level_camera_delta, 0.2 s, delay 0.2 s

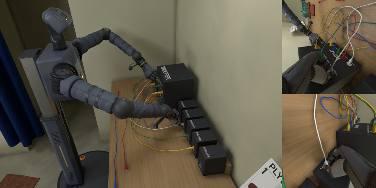R 181 866 1012, 71 70 -2, -23 26 94, 0, tips 20 38 124, 16 58 126, 7 45 63, -10 43 56, -22 42 51. L 54 738 1375, 68 71 18, -6 -20 98, 0, tips 15 -38 123, 16 -58 125, 7 -45 62, -11 -43 56, -22 -41 51. Base. Camera 915, -4 53 85, 100 7 0

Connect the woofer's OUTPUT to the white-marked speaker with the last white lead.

R511500498490500498500t501534482i508462479m500500501r500500500l500500500 L502501501500500501500t504476490i505526488m500500500r500500500l500499499 B500500500
